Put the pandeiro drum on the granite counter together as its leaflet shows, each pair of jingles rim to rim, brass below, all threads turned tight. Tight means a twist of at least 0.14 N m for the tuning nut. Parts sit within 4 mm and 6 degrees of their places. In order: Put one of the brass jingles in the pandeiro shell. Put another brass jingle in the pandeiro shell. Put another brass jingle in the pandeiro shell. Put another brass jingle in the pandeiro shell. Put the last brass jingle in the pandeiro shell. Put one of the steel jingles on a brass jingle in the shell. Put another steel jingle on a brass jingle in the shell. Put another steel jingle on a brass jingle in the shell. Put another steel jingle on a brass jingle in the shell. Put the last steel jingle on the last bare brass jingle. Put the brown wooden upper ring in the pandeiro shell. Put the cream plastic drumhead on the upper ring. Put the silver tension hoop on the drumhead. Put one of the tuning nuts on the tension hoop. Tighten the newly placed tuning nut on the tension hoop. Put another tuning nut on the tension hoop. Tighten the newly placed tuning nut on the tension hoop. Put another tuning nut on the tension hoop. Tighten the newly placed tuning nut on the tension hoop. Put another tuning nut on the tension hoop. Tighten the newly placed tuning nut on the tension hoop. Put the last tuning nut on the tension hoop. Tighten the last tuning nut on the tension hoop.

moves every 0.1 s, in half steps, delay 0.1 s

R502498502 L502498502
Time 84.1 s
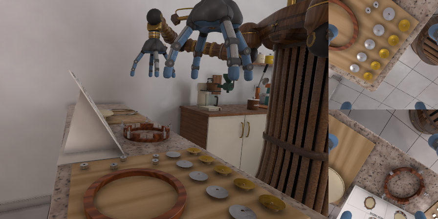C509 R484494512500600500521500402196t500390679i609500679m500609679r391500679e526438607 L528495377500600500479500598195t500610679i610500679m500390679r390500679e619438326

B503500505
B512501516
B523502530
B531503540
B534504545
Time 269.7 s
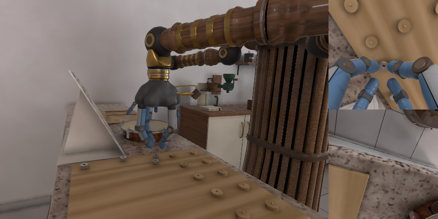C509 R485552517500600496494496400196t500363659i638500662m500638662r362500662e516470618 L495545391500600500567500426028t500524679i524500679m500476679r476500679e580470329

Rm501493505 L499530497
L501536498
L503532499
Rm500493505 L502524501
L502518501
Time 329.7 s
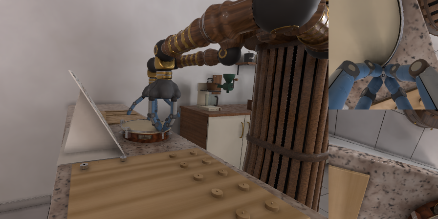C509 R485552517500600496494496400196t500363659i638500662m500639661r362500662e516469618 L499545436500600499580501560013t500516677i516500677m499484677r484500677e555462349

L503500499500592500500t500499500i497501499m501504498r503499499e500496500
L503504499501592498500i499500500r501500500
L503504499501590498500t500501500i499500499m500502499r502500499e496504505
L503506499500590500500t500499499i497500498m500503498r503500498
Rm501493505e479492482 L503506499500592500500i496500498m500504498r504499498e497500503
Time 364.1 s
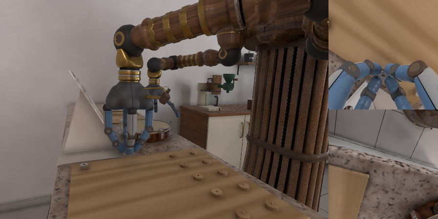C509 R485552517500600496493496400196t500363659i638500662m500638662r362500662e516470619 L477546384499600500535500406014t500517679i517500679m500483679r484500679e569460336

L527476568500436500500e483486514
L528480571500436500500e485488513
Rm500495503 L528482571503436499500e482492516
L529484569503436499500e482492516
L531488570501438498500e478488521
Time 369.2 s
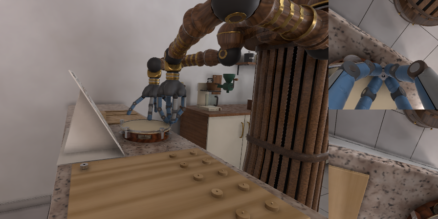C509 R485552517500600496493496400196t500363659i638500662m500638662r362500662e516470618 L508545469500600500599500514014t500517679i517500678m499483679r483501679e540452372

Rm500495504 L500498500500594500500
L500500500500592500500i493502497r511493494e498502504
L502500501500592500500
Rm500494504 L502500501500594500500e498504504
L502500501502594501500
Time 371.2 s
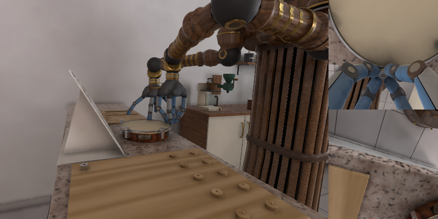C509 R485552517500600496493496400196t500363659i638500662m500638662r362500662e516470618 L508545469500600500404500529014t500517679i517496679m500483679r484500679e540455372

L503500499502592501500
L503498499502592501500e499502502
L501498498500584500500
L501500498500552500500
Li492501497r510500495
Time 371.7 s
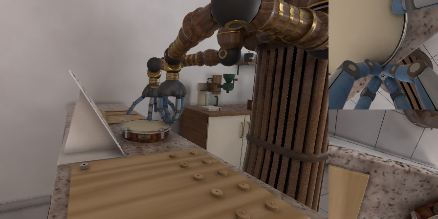C509 R485552517500600496493496400196t500363659i638500662m500638661r362500662e516469618 L508545469500600500457500590014t500516679i517501678m500483679r484500679e540455372

hold
hold
L500496500500502500500t500497498i496500498m500504498r505500497
Rm501494504 L502492501500500500500t500500499i500500499m500501500r501500500
L503494499499486502500t500501500i501500499m500499500r499500500
L503496499499470502500t500502500i502501499m500499499r499500499
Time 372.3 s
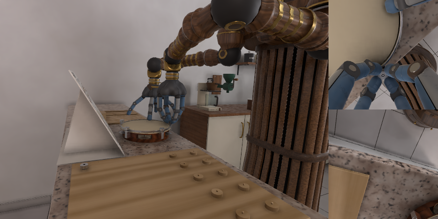C509 R485552517500600496493496400196t500363659i638500662m500638661r362500662e516470618 L508545469500600500460500592015t500517678i518500679m500482680r483499680e540456371

L503498499500442500500t500503500i503500500m500498499r498500499e498496504
L501498498500418500500t500503500i504500500m500497499r497500499
L501498498500410500500t500504501i504500501m500495500r493501500e499498502
L503500499500408500500i503499500m500496500r495501500
L503500499500408500500t500503500e498498504
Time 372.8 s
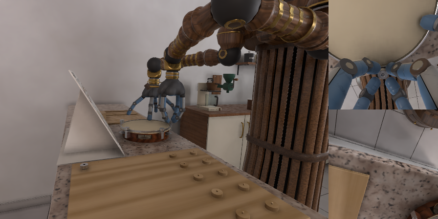C509 R485552517500600496493496400196t500363659i638500662m500638661r362500662e516470618 L508544469500600500415500553022t500521678i521501678m500479678r479499679e540454372

L504500500500408500500i501499500r499500500
Rm500494504 L504498500500408500500t500501500r501500500e498498504
L503498499500408500500
L502498501500408500500e498498504
L503500499500408500500
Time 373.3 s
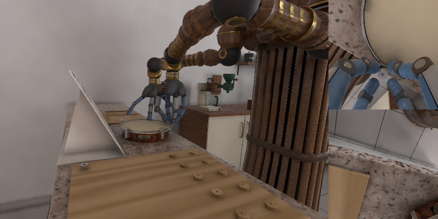C509 R485552517500600496493496400196t500363659i638500662m500638661r362500662e516470618 L508544469500600500406500466028t500523679i523500678m500476679r477500679e540454372

L503498499500410500500
L503498499500410500500e498496504
L503500499500408500500
L503498499500408500500e498498504
L501498498500408500500
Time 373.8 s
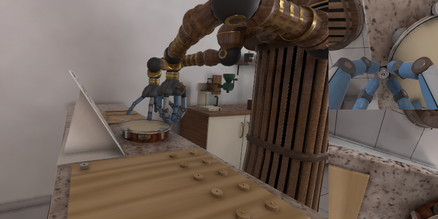C509 R485552517500600496493496400196t500363659i638500662m500638661r362500662e516470618 L508544469500600500468500405028t500523679i523500678m500476679r477500679e540453372

L501498498500408500500e498498504
L503500499500408500500
Rm500495504 L503498499500408500500e498498504
L503498499500408500500
L503498499500408500500e498496504
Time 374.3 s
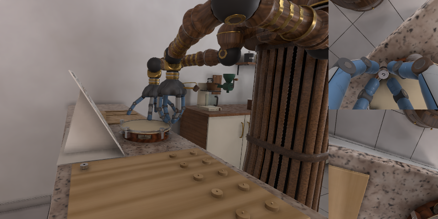C509 R485552517500600496493496400196t500363659i638500662m500638661r362500662e516470618 L508544469500600500554500416028t500523679i523500678m500476679r477500679e540452372

L503500499500408500500
Rm500493505 L503500499500408500500e499496502
L503500499500408500500
L503498499500410500500e500498500
L503498499502410501500
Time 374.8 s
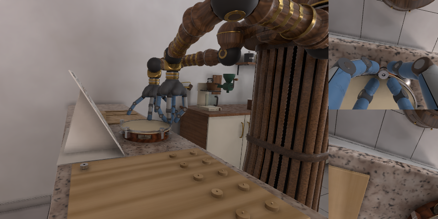C509 R485552517500600496493496400196t500363659i638500662m500639661r362500662e516469618 L508544469500600499599500490028t500523679i523500678m500476679r477500679e540451373

Rm500493505 L503498499500408500500e499496502
L503500499500408500500
Rm500492505 L501500498500408500500e499496502
L503498499500408500500
L502496501499408502500e499494502
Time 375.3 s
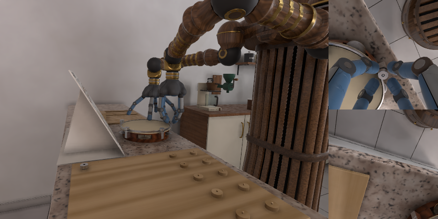C509 R485552517500600496493496400196t500363659i638500662m500639661r362500662e516469618 L508545469500600500570500571028t500523679i523500678m500476679r477500679e540449373

L503498499499408502500e499490506
L503498499500412500500
L503500499500442500500
L503500499500478500500
hold
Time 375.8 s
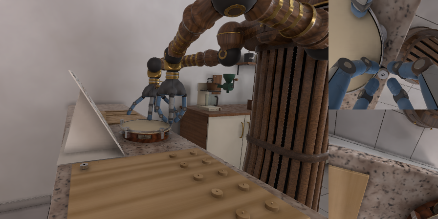C509 R485552517500600496493496400196t500363659i638500662m500638662r362500662e516470618 L508544469500600499499501600028t500523679i523500678m500476679r477500679e540448373

L503498499
Rm500494504
hold
Lt500495500i496500500m500504500r505500500
L503502499
L503502499502506501500t500495500i496500500m500505500r505500500
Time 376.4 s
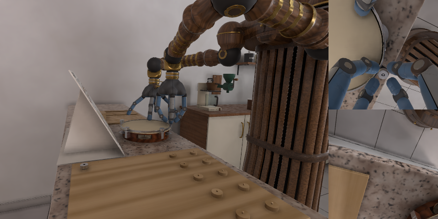C509 R485552517500600496493496400196t500363659i638500662m500638662r362500662e516470618 L508544469500600500497500600024t500521679i522500679m500478679r479500679e540448373

L503502499502524501500t500496500i495500500m500505500r504500500e498498504
L503500499500548500500t500499499i499500499m500501499r502500498
L503498499500570500500t500496498i495500497m500505497r507500496
L501500498500586500500t500493495i491500494m500510494r512499493e499512497
L501498498500590500500t500492496i489500494m500512494r513500494
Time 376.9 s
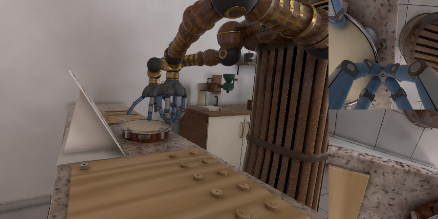C509 R485552517500600496493496400196t500363659i638500662m500638662r362500662e516470618 L508545469500600500540500592015t500517678i518500678m500482678r483501678e540449373

L500498500499590502500t500493496e498504504
L500500500501592503500m500509495r511499494
L502500501500592500500t500497498i498501499m501502498r506498496e499510497
Rm501494504 L501502498500592500500t500498499i501501501m501501499e497508501
L501506498500592500500i500501500m501500500r503499499
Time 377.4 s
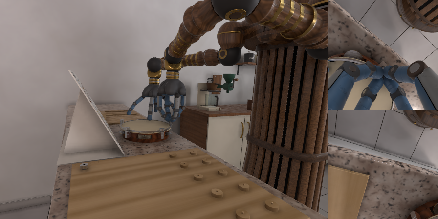C509 R485552517500600496493496400196t500363659i638500662m500638662r362500662e516470618 L508544469500600500596500526007t500513676i513500675m500487675r487501676e540450372

L502506501500590500500t500499500i499500500m500502500r503499499e498508504
L502506501500590500500t500498499i498500499m500503499r505499498
L503506499500592500500i496500498m500504498r506499497e498512499
L503506499500592500500t500497498i495500497m500505497r507499496
L503506499500590500500t500496498m500505497r508499496e498506506
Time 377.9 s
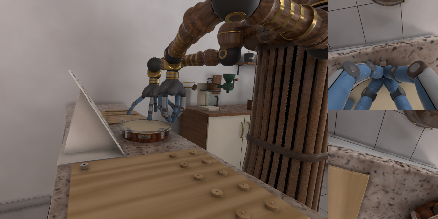C509 R485552517500600496493496400196t500363659i638500662m500638662r362500662e516470618 L508544469500600500581500442006t500513676i513500675m500488675r487501676e540451372

L503506499500590500500
Rm500495504 L503506499500592500500e499506502
L503506499500592500500
L503506499500590500500e497510501
L503506499500590500500
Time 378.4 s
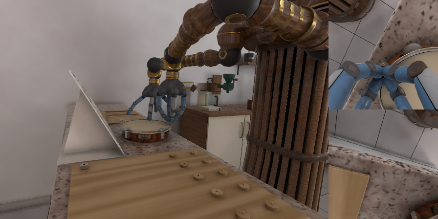C509 R485552517500600496493496400196t500363659i638500662m500639661r362500662e516470618 L508544469500600500506500400005t500512676i513500675m500488675r488501676e540452372

L503506499500592500500e498510499
Rm500493505 L503506499500592500500
L503506499500590500500e498504504
L503506499500590500500
L503504499500592500500e499506502
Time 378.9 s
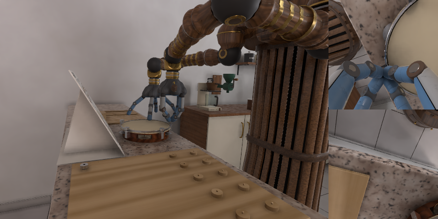C509 R485552517500600496493496400196t500363659i638500662m500639661r362500662e516469618 L508544469500600500427500432005t500512676i513500675m500487675r488501676e540453372

Rm501493505 L503506499502592501500
Rm501492505 L503506499502590501500e500506500
L503504499500590500500
L503504499500592500500e497508501
L501506498500592500500
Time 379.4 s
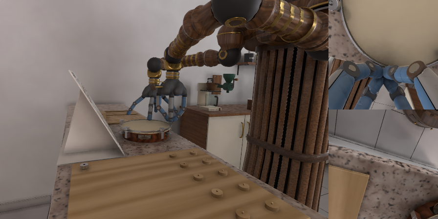C509 R485552517500600496493496400196t500363659i638500662m500638662r362500662e516470618 L508544469500600500401500514005t500512676i513500675m500487675r488501676e540454372

L501506498500590500500e498504504
L503504499500590500500i494500497
L503504499500592500500e499506502
L501504498502582501500
L503504499502548501500
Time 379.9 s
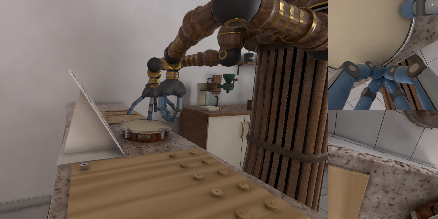C509 R485552517500600496493496400196t500363659i638500662m500638662r362500662e516470618 L508544469500600500448500586005t500512676i513500675m500487675r488500676e540454372

hold
Rm500494504
hold
Lr507500496
Lt500502500i499500499m500501499r502500498
L501502498500496500500t500507502i506500502m500494502r494500501
L501500498500484500500t500511503i510500504m500490504r489500503
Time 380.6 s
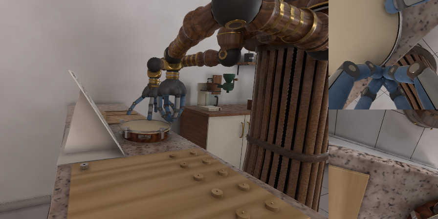C509 R485552517500600496493496400196t500363659i638500662m500638662r362500662e516470618 L508544469500600500460500592006t500513676i513500675m500487675r488500676e540455371

Rm500494504 L503500499500466500500t500510503i511500504m500489504r489500503
L503500499500440500500i506500503r491500503e498498504
L503498499500418500500t500502501i502500501m500497501r497500501
L503498499500408500500e499498502
L503500499500408500500
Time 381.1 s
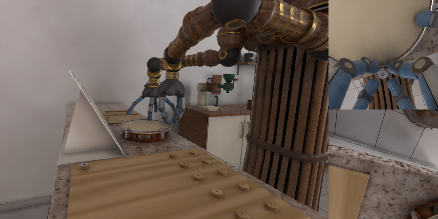C509 R485552517500600496493496400196t500363659i638500662m500638662r362500662e516470618 L508544469500600500419500559028t500524679i523500679m500476679r476500679e540455371

L503500499500408500500t500499500m500501500e498498504
L503498499500408500500
L503498499500408500500e498498504
L503500499500408500500
L503498499500408500500e498498504
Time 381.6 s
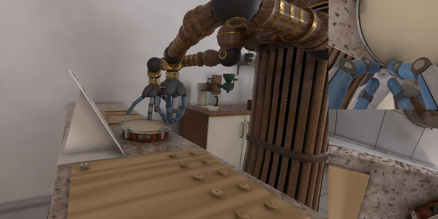C509 R485552517500600496493496400196t500363659i638500662m500638662r362500662e516470618 L508544469500600500404500473027t500523679i523500679m500477679r476500679e540454371

L503498499500408500500
L502498501498410499500e497494507
L503500499498410499500
L503498499500408500500e499498502
L503498499500408500500
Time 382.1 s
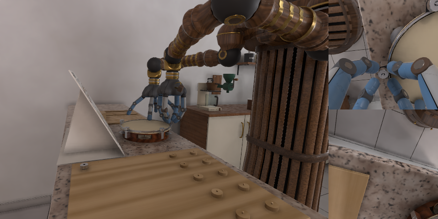C509 R485552517500600496493496400196t500363659i638500662m500638662r362500662e516470618 L508544469500600500461500408026t500523679i523500679m500477679r476500679e540453372

Rm500494504 L503500499500408500500e498496504
L502500501500408500500
L502498501500408500500e498498504
L503500499500408500500
L503500499500408500500e500496500
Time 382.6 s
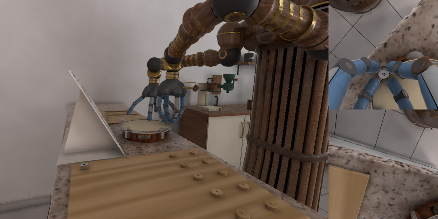C509 R485552517500600496493496400196t500363659i638500662m500638662r362500662e516470618 L508544469500600500548500412026t500523679i523500679m500477679r476500679e540451372

L503498499500408500500
Rm500495504 L501498498500408500500e500494500
L501500498500408500500
L503498499500410500500e499490506
L503498499500410500500
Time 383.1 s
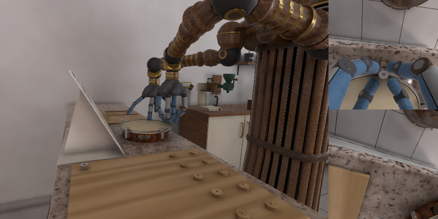C509 R485552517500600496493496400196t500363659i638500662m500639661r362500662e516470618 L508545469500600500598500483026t500523679i523500679m500477679r476500679e540450373

Rm500493505 L503498499500408500500
L503498499500408500500e499494502
L503498499501408503500
L503498499499408502500e499494502
Rm500493505 L503500499500408500500e499494502
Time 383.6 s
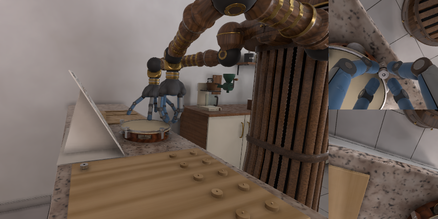C509 R485552517500600497494497400196t500363659i638500662m500639661r362500662e516470618 L508544469500600500575500566026t500523679i523500679m500477679r476500679e540447373

L503500499500408500500e498494504
Rm500492505 L503500499500408500500e499490506
L501498498500414500500
L503498499500444500500
hold
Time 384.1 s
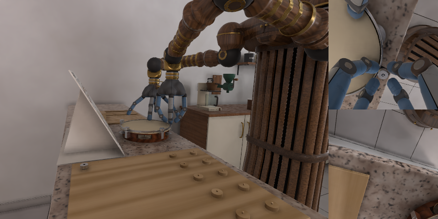C509 R485552517500600496493496400196t500363659i638500662m500638662r362500662e516470618 L508544469500600500501500600026t500523679i523500679m500477679r476500679e540444374

hold
L503498499
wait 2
L503500499t500494500i494500500m500505500r505500500
L503502499502502501500
L503502499502518501500t500494500i494500500m500506500r505500500
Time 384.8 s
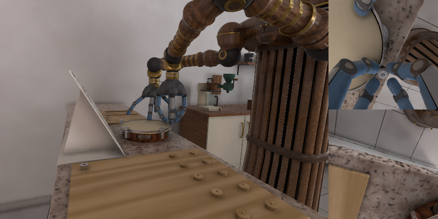C509 R485552517500600496494496400196t500363659i638500662m500638662r362500662e516470618 L508545469500600500498500600022t500520679i521500680m500479679r478500679e540444374

L503500499500540500500t500498499i497500499m500502499r502500499e498506499
L503500499500564500500t500496497i493500496m500506497r506500497
L503500499500582500500t500493496i489500494m500510494r510500495e498510499
L503500499500590500500t500492496i489500494m500511494r511500495
Rm500494504 L503498499499592502500t500492496i488501494m501511494r510499495e498510499
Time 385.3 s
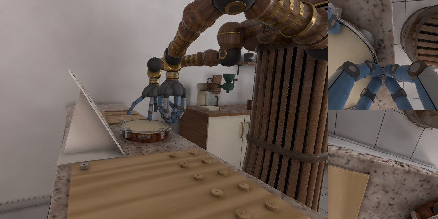C509 R485552517500600496494496400196t500363659i638500662m500638662r362500662e516470618 L508545469500600500551500586013t500516678i516499678m500483678r484501677e540446373

L501500498500592500500t500494497i491501495m501508496r507499496e498504504
L501502498500592500500t500498499i497501498m501503499r502499498
L503506499500590500500t500499500i497500499m500503499r502500499e497514501
L503506499500590500500t500498499i496500498m500504498r504500498
L503506499500592500500t500497498i494500497m501505497r505500497e497512503
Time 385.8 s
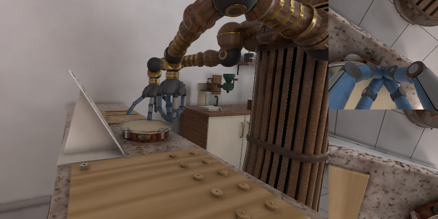C509 R485552517500600496493496400196t500363659i638500662m500638662r362500662e516470618 L508544469500600500599500515005t500512677i512500676m499488676r486500676e540448373

L503506499500592500500t500496498i493500496m501506497r506499497
L503506499500590500500m501507496r507499496e497514501
Rm501494504 L501506498500590500500
L501506498500592500500e498512499
L501506498500592500500
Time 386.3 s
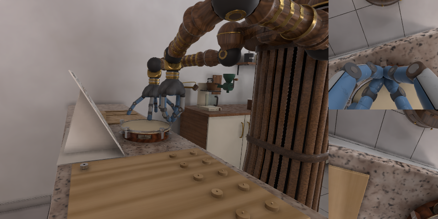C509 R485552517500600496493496400196t500363659i638500662m500638662r362500662e516470618 L508544469500600500574500432005t500512676i512500676m499488676r487501676e540450372

L501506498499590502500e498506504
L501506498499590502500
L501504498500592500500e498512499
L501504498500592500500
L501506498502590501500e498506504
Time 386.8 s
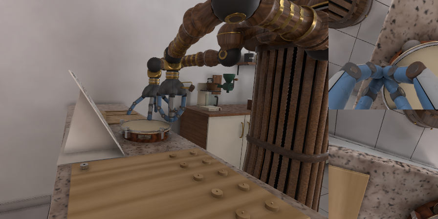C509 R485552517500600496493496400196t500363659i638500662m500638661r362500662e516470618 L508544469500600500493500400004t500512676i512500676m500488676r487500676e540452372

L501506498502590501500
Rm500494504 L500504500499592502500e498512499
L500504500499592502500e497510501
L502506501500590500500e498504504
L502504501502590501500
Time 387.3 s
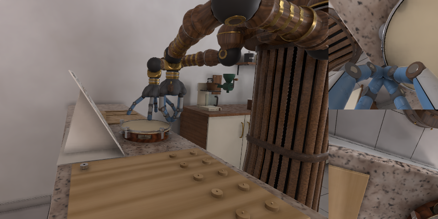C509 R485552517500600496493496400196t500363659i638500662m500638662r362500662e516470618 L508544469500600500418500442004t500511676i512500676m500488676r487500676e540453372

L500504500502592501500e499510497
L501506498500592500500
L502506501500590500500e498504504
L502504501502590501500m500506497r506500497
L503504499502592501500e500508500
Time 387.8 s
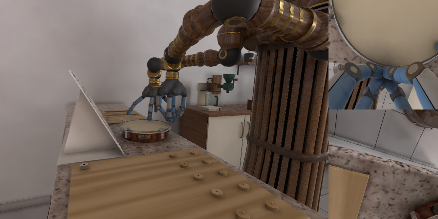C509 R485552517500600496493496400196t500363659i638500662m500638662r362500662e516470618 L508544469500600499404500526004t500511676i512500676m500487676r487500676e540453372

L503504499502592501500
L503504499500590500500e498512499
L503504499500588500500e498506504
L502506501500560500500
L503504499500522500500t500498499i494501497r505500497
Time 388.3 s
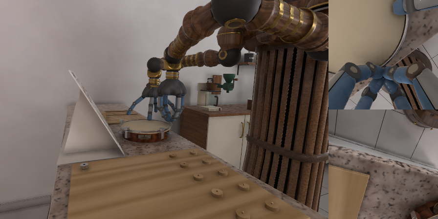C509 R485552517500600496493496400196t500363659i638500662m500638661r362500662e516470618 L508544469500600500456500590004t500511676i512499676m500487676r487500676e540454372

hold
hold
L503502499
L503502499502496501500t500501500i497500498m500502499r502500499
L503500499502486501500t500506501i504500500m500496501r496500501
L503500499500470500500t500511503i510500503m500490503r491500503
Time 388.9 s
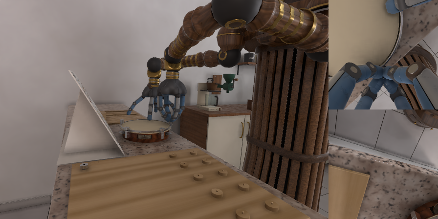C509 R485552517500600496493496400196t500363659i638500662m500638661r362500662e516470618 L508544469500600500458500591005t500512676i512500676m500488676r487500676e540455371

L503502499500442500500t500510503i511500503m500490503r490500503e498500506
L502500501500418500500m500492502
Rm500495504 L503498499500408500500e498496504
L503498499500408500500t500501500
Rm500494504 L503498499500408500500e498496504
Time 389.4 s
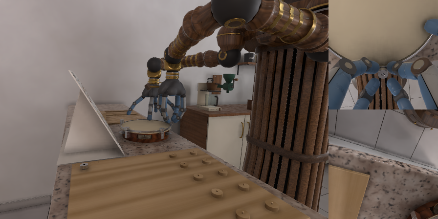C509 R485552517500600496493496400196t500363659i638500662m500639661r362500662e516470618 L508544469500600500411500545026t500523679i523500679m500477679r477500679e540454372

L503500499500408500500
Rm500493505 L503500499500408500500e498498504
L503500499500408500500e499494502
L503498499500408500500
L503498499500408500500e499498502
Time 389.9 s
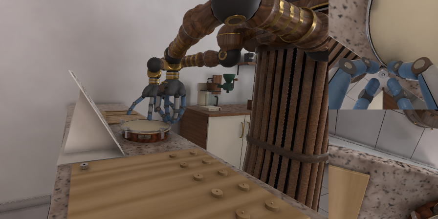C509 R485552517500600497493497400196t500363659i638500662m500639661r362500662e516470618 L508544469500600500409500458027t500523679i523500679m500477679r477500679e540453372

L501498498500408500500e498494504
Rm500493505 L501498498500408500500e498494504
L503500499500408500500
L503500499500410500500e499492506
L503498499500410500500
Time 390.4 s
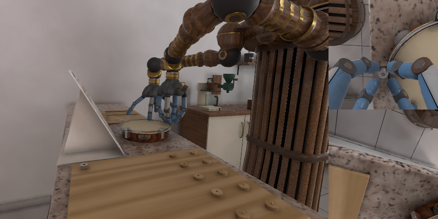C509 R485552517500600496493496400196t500363659i638500662m500639661r362500662e516470618 L508544469500600500476500403027t500523679i523500679m500477679r477500679e540451372

Rm500492505 L503498499500408500500e498496504
L503498499500408500500
L503500499500408500500e498494504
L503500499500408500500
L502498501500408500500e498496504
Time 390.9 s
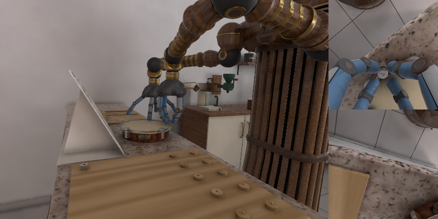C509 R485552517500600496494496400196t500363659i638500662m500638662r362500662e516470618 L508544468500600499561500421027t500523679i523500679m500477679r477500679e540449373

L502498501502408501500e500490504
L503498499502408501500
L503498497500408500500e498494504
L503500499500408500500
L502500501500410500500e499490508
